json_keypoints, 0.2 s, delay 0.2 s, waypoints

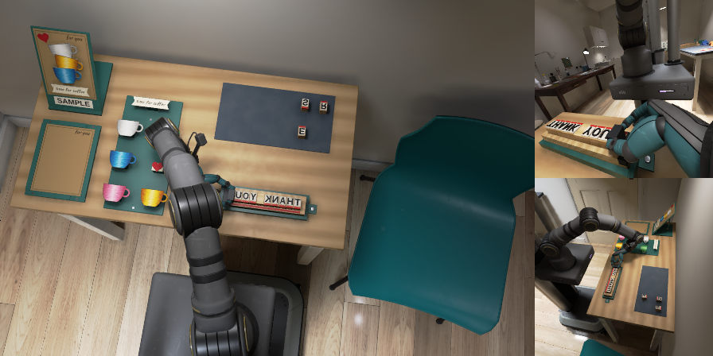R 378 42 845, 2 -83 -55, -100 -1 -2, 10, tips 18 23 104, 14 54 105, 5 37 52. Base. Camera 122 -77 2068, 25 2 -97, 13 -99 1
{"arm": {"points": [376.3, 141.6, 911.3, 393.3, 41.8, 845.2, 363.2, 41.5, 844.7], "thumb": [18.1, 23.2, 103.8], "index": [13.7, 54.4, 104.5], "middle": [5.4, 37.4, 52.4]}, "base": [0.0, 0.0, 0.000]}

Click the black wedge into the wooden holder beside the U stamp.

{"arm": {"points": [377.0, 139.7, 917.7, 388.6, 40.0, 851.1, 368.6, 40.0, 850.7], "thumb": [19.0, 63.0, 82.0], "index": [20.5, 17.3, 81.6], "middle": [5.4, 37.5, 53.3]}, "base": [0.2, 0.2, -0.001]}
